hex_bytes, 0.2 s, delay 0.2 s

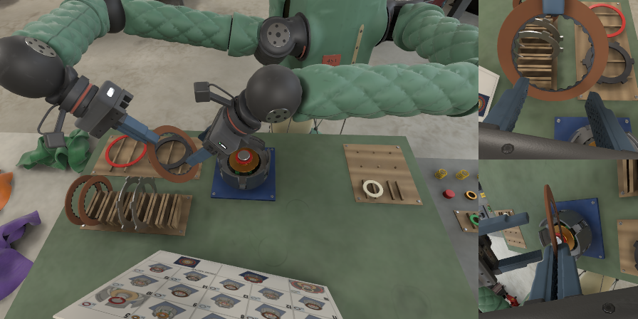R -198 359 307, 63 78 -5, -77 63 6, 3. L -105 393 306, -71 71 6, 23 14 96, 63. Camera 629, -4 82 57, 100 5 0

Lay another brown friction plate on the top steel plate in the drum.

7F77FC8128287FB805FFF8047FE8077FF8008016D7
